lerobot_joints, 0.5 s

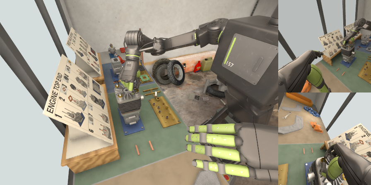R joints 62 38 -45 99 77 -82 1, 505 -119 248, -9 6 -99, 64 77 -1, 6, tips 18 31 107, 18 60 108, 6 45 63, -10 43 56, -22 42 51. L joints 81 87 -64 123 112 -47 15, 411 231 359, 4 -51 -86, -88 38 -27, 96, tips 8 30 114, 22 -117 119, 4 -118 124, -14 -119 117, -38 -123 85. Torso joints 459. Base. Camera 610 320 623, -20 -73 -65, -95 30 -4
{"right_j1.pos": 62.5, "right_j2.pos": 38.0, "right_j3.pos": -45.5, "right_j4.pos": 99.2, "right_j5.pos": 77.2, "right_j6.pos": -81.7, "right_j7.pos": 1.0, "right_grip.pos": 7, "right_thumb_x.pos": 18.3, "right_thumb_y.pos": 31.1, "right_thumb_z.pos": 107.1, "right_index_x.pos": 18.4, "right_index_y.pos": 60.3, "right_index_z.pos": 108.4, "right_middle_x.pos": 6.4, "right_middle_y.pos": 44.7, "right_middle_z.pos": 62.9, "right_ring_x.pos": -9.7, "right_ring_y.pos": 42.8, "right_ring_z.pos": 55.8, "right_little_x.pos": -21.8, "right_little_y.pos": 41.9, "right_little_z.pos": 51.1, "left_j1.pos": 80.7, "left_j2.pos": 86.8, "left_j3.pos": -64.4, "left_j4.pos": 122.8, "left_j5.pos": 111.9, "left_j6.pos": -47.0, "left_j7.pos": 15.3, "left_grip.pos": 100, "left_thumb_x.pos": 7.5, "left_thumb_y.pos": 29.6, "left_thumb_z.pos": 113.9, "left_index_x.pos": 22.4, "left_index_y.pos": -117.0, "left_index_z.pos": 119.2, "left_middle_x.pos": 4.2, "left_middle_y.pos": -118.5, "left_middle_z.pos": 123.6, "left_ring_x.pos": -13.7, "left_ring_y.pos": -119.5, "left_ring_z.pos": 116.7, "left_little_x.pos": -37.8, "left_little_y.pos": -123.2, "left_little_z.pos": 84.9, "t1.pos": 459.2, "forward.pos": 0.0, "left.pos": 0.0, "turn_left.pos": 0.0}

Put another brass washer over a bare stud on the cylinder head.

{"right_j1.pos": 61.5, "right_j2.pos": 38.1, "right_j3.pos": -45.7, "right_j4.pos": 99.4, "right_j5.pos": 76.7, "right_j6.pos": -80.9, "right_j7.pos": 0.7, "right_grip.pos": 0, "right_thumb_x.pos": 18.5, "right_thumb_y.pos": 39.1, "right_thumb_z.pos": 102.9, "right_index_x.pos": 20.0, "right_index_y.pos": 51.9, "right_index_z.pos": 104.2, "right_middle_x.pos": 6.5, "right_middle_y.pos": 44.3, "right_middle_z.pos": 62.9, "right_ring_x.pos": -10.2, "right_ring_y.pos": 42.4, "right_ring_z.pos": 56.0, "right_little_x.pos": -21.2, "right_little_y.pos": 41.3, "right_little_z.pos": 51.2, "left_j1.pos": 80.7, "left_j2.pos": 86.8, "left_j3.pos": -64.4, "left_j4.pos": 122.8, "left_j5.pos": 111.9, "left_j6.pos": -47.0, "left_j7.pos": 15.3, "left_grip.pos": 100, "left_thumb_x.pos": 8.0, "left_thumb_y.pos": 29.7, "left_thumb_z.pos": 114.1, "left_index_x.pos": 22.2, "left_index_y.pos": -117.4, "left_index_z.pos": 118.9, "left_middle_x.pos": 4.3, "left_middle_y.pos": -118.4, "left_middle_z.pos": 123.7, "left_ring_x.pos": -13.7, "left_ring_y.pos": -119.9, "left_ring_z.pos": 117.0, "left_little_x.pos": -37.5, "left_little_y.pos": -123.8, "left_little_z.pos": 85.0, "t1.pos": 459.2, "forward.pos": 0.0, "left.pos": 0.0, "turn_left.pos": 0.0}
